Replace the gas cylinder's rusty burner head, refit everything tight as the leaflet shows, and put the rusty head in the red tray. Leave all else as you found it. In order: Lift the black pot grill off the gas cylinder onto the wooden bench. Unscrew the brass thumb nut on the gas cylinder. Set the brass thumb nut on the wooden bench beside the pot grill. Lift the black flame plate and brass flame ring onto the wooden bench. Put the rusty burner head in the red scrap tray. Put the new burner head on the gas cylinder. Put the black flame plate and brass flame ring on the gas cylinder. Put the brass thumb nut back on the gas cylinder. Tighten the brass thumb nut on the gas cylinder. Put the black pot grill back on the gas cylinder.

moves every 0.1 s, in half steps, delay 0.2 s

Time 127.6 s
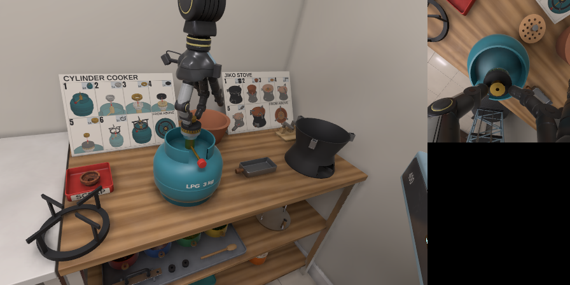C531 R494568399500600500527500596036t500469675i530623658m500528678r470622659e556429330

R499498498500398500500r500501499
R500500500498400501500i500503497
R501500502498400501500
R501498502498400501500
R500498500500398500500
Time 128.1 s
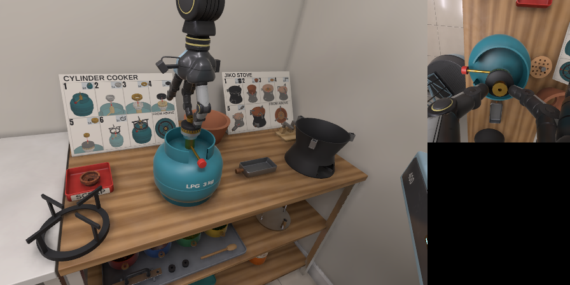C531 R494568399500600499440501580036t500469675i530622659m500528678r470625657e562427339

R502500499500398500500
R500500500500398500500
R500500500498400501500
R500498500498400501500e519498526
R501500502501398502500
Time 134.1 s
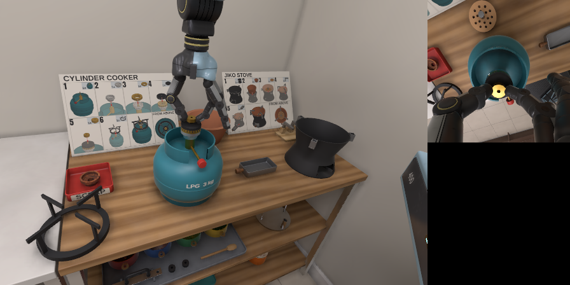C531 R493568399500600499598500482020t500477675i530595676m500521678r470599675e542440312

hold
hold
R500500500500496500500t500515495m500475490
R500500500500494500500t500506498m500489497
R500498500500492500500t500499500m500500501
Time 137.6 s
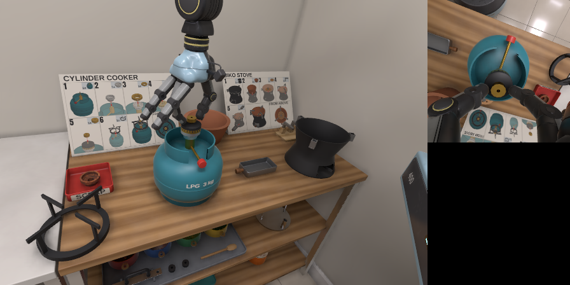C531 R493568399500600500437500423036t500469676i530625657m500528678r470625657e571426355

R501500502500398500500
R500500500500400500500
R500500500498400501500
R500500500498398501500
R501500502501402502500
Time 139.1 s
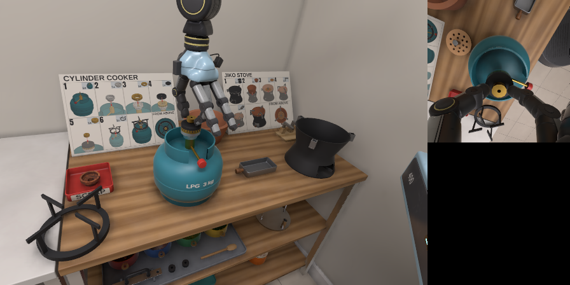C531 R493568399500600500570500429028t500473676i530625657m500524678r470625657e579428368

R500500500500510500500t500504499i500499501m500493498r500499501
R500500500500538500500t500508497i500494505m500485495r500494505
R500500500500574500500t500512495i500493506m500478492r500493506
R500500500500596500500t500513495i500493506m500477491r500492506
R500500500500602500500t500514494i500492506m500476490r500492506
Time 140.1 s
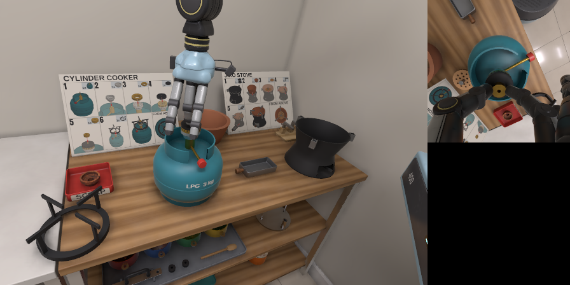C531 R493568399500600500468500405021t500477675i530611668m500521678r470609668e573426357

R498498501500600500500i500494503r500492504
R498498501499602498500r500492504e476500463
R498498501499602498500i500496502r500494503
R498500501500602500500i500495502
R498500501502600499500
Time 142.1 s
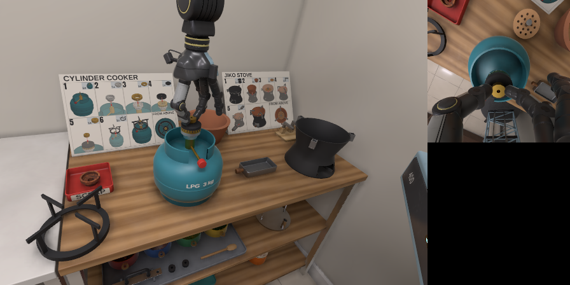C531 R493568399499600500573501568021t500477675i530595676m500520678r470595676e550433323

R498500501500602497500
R500500500500602500500
R500500500500602500500
R500500503500576500500
R498500501502536499500
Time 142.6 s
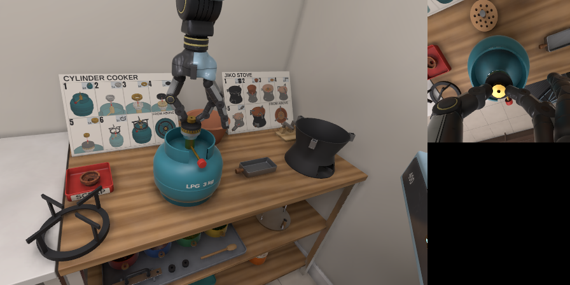C531 R493568399500600500599500485021t500477675i530595676m500521678r470595676e542440313

R498500501500508500500
hold
R500500500500500500500
hold
hold
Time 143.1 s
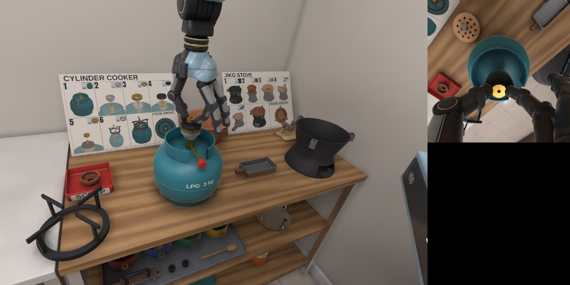C531 R493568399500600500592500460021t500477675i530595676m500521678r470595676e541441311

hold
hold
R500500500500500500500
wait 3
R500500500500496500500t500511496m500482493
R501500502500492500500t500503499m500495499
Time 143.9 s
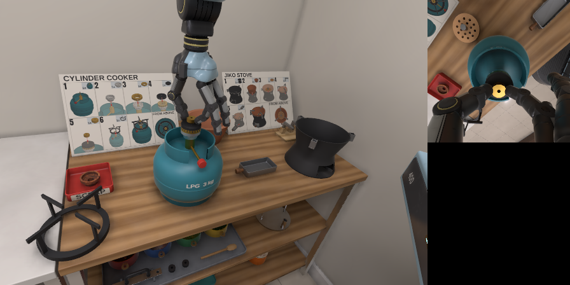C531 R493568399500600500591500459021t500477675i530595676m500521678r470595676e540441311

R501500502500490500500t500499500m500501500
R500500500500492500500
R500500500500492500500t500499500
R500500500500488500500t500499500m500500499
R500500500501456502500t500496500m500503500
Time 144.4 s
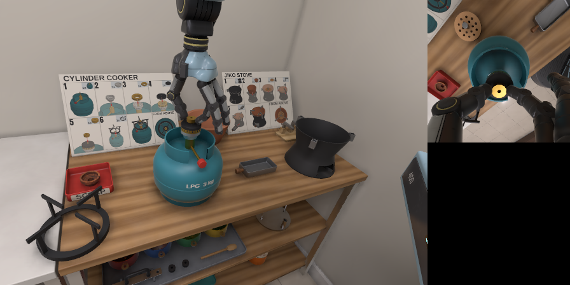C531 R493568399500600500594500466025t500476675i530595676m500524678r470595676e541441311

R500500500500422503500t500494500i500512494m500506500r500512494
R503498500498400501500t500495500i500519489m500506500r500517491
R501498502500398500500i500519489m500503500r500520487
R500500500500398500500i500516489r500515490
R500500500500398500500i500511491m500499500r500513490
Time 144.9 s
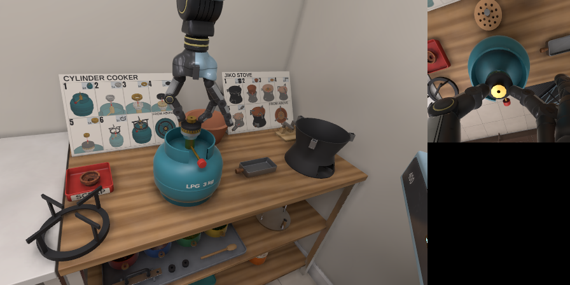C531 R493568399500600500596500529036t500470676i530612667m500529678r470611668e547435319

R501498502500398500500r500508493
R500498500500398503500i500505496r500504496e526482533
R500500497500398503500i500503497r500504496
R502500499500400500500r500503497
R500498500500400500500i500505496
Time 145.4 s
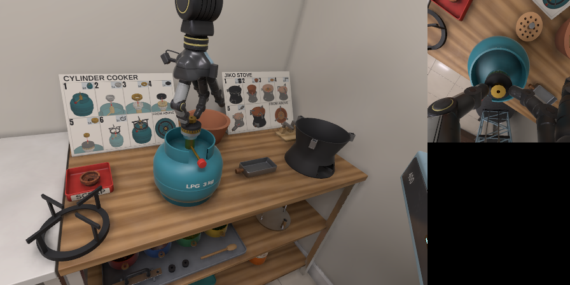C531 R493568399500600500535500594036t500470676i530620661m500529678r470620661e554430328

R500498500500398500500r500503497
R500500500498398501500r500503497
R501500502498400501500i500505496r500503497
R501500502500400500500r500503497
R500500500500398500500i500502498r500507494
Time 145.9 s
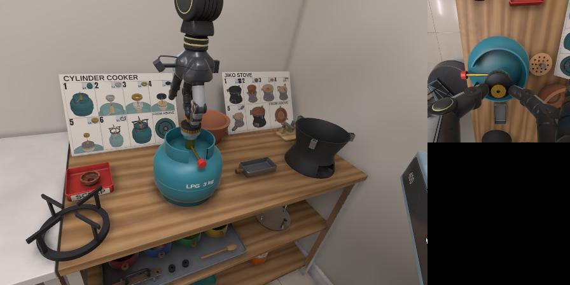C531 R493568399500600500441500581036t500470676i530624658m500529678r470618663e560427338

R499498498500398500500
R501498502500398500500r500508493
R501500502501400502500r500503497
R502500499498400501500
R500500500498398501500e517498527
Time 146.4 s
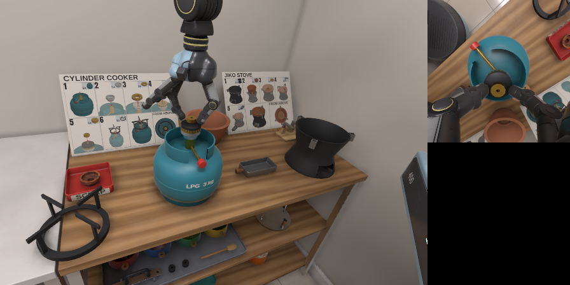C531 R493568399500600500401500512036t500470676i530625657m500529678r470625657e566426346

R501500502500398500500
R500500500500398500500
R500500500500400500500
R501500502500400500500
R500500500501400502500
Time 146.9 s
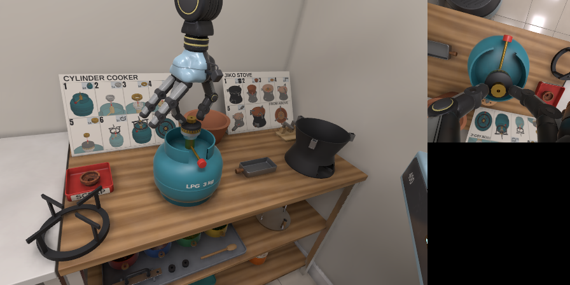C531 R493568399500600500436500423036t500470676i530625657m500528678r470625657e570426354

R500500500501398502500
R500500500500398500500
R500500500500398500500
R500500500500400500500
R500500500500400500500
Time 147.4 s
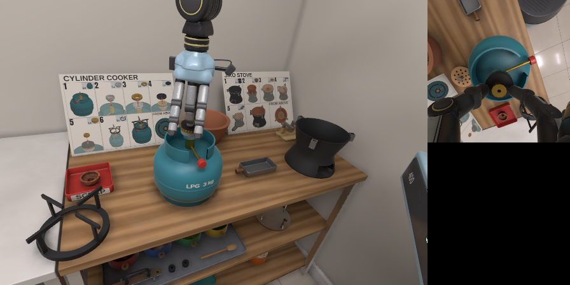C531 R493568399500600500522500402036t500470676i530625657m500528678r470625657e576426363

R500500500500402500500
R500500500498432501500
R502500499498470501500
R500500500
hold
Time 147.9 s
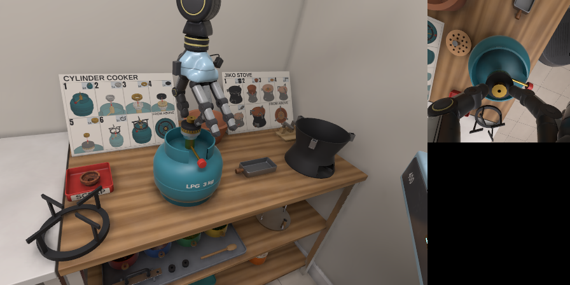C531 R493568400500600500572500431036t500470676i530625657m500528678r470625657e580428370

R500500500m500499500
R500500500500502500500t500504500m500496500
R500500500502506499500t500507500m500495500
R499500498502508499500t500506500m500495500
R499498498500508500500m500495500
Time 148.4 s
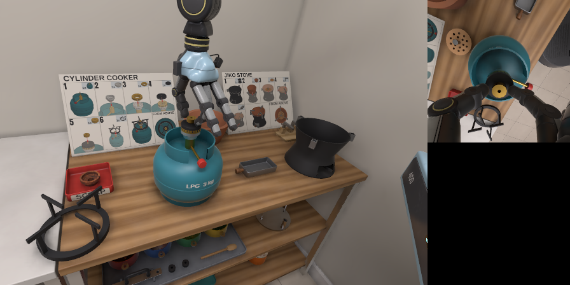C531 R493569399500600500570500429028t500474675i530625657m500525678r470625657e579428370

R501498502500508500500t500504500m500495500
R501500502500510500500t500502500i500499501m500496499r500499501
R500500500500538500500t500508497i500495504m500485494r500495505
R500500500500572500500t500515494i500493506m500475489r500493506
R500500500500596500500t500517493i500493506m500472488r500493506e478492462
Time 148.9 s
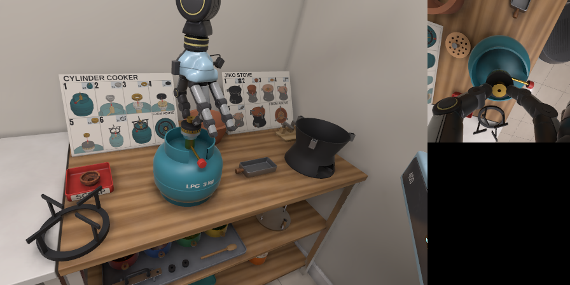C531 R493568399500600500560500420022t500477676i530623658m500522678r470624658e579428368

R500498500500602500500t500518493i500492506m500472488r500492506
R500498500500602500500i500492506r500492506
R500498500500600500500i500492506r500492506
R500498500500600500500i500492505r500492505
R499498498500602500500i500492505r500492505
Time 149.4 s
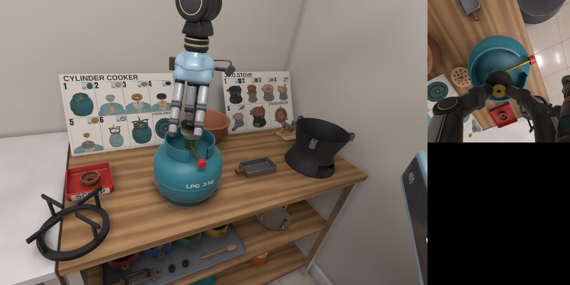C531 R493569399500600500477500403020t500478675i530612667m500521677r470612667e574426359

R499498498500602500500i500493504r500494504
R497498500500602500500i500493504r500493504
R497498500500600500500r500496502
R498498501500600500500
R498498501500602500500i500497501r500498501e476504463
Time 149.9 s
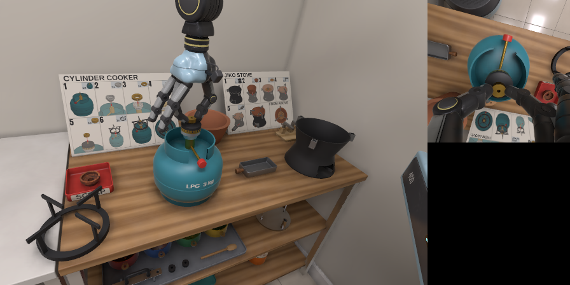C531 R493568399500600500409500459020t500477675i530601674m500520677r470601674e569426351

R497498500500602500500
R497498500500602500500i500497501r500497501
R498500501500600500500i500497501
R498500501500600500500
R497498500500600500500i500498501m500474489r500497501
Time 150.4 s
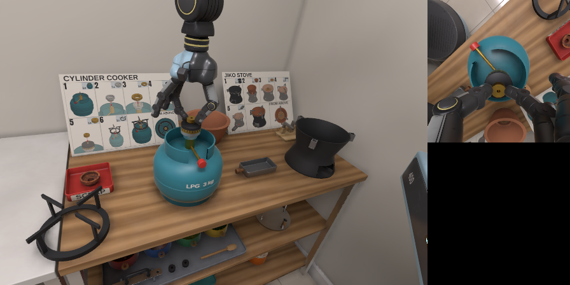C531 R493568399500600500416500554020t500477675i530596676m500520677r470597675e563426343

R497498500500602500500
R498500501500602500500
R498500501500602500500
R498500501500602500500e471514459
R498500501502602499500
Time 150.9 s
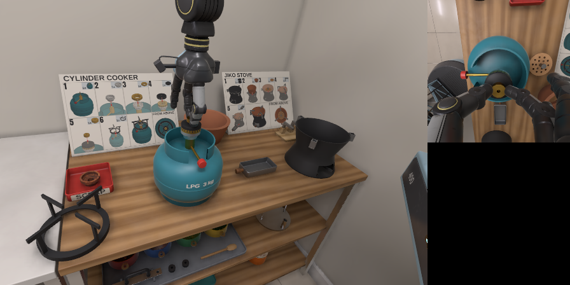C531 R493568399500600500482500598020t500477675i530595676m500520677r470595676e558428335

R497500500502600499500
R498500501500600500500
R498500501500602500500
R498500501500602500500
R498500501500602500500
